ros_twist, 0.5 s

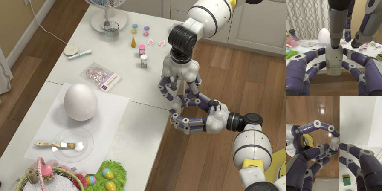R 788 93 184, 0 0 -100, 99 -13 0, 36, tips 29 -30 234, 29 31 235, -29 31 234, -29 -31 235. L 787 122 105, 97 -21 -13, -21 -98 0, 56, tips 29 40 234, 29 -42 234, -29 -42 234, -29 41 234. Camera 701 1245 1670, 13 -59 -79, -98 -18 -3

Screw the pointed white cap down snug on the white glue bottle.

right_twist: {linear: {x: 0.000, y: -0.002, z: -0.003}, angular: {x: 0.00, y: 0.00, z: 0.00}}
right_gripper: {position: 0.007}
right_thumb: {thumb_x: 0.000, thumb_y: 0.041, thumb_z: -0.016}
right_index: {index_x: 0.000, index_y: -0.059, index_z: -0.023}
right_middle: {middle_x: 0.000, middle_y: -0.057, middle_z: -0.022}
right_ring: {ring_x: 0.000, ring_y: 0.057, ring_z: -0.022}
left_twist: {linear: {x: 0.000, y: 0.000, z: 0.000}, angular: {x: 0.00, y: 0.00, z: 0.00}}
left_gripper: {position: 0.042}
left_thumb: {thumb_x: 0.000, thumb_y: 0.000, thumb_z: 0.000}
left_index: {index_x: 0.000, index_y: 0.000, index_z: 0.000}
left_middle: {middle_x: 0.000, middle_y: 0.000, middle_z: 0.000}
left_ring: {ring_x: 0.000, ring_y: 0.000, ring_z: 0.000}
